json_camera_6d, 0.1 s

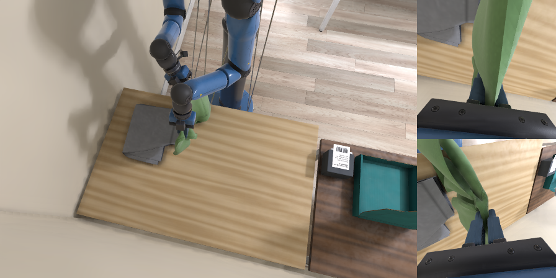R -78 -197 1111, 44 59 68, 85 -4 -52, 12. L -103 -21 1071, -5 59 81, 99 16 -6, 12. Base. Camera 1280, -2 -33 -94
{"right": {"position": [-0.078, -0.197, 1.111], "rotation": [0.284, -0.807, 0.517, 0.851, -0.036, -0.524], "gripper": 0.012}, "left": {"position": [-0.103, -0.021, 1.071], "rotation": [0.163, -0.794, 0.586, 0.985, 0.161, -0.057], "gripper": 0.012}, "base": [0.000, 0.000, 0.000]}

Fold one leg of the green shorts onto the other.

{"right": {"position": [-0.074, -0.194, 1.110], "rotation": [0.284, -0.809, 0.516, 0.853, -0.033, -0.521], "gripper": 0.006}, "left": {"position": [-0.099, -0.019, 1.071], "rotation": [0.160, -0.796, 0.584, 0.986, 0.161, -0.051], "gripper": 0.010}, "base": [0.000, 0.001, 0.001]}
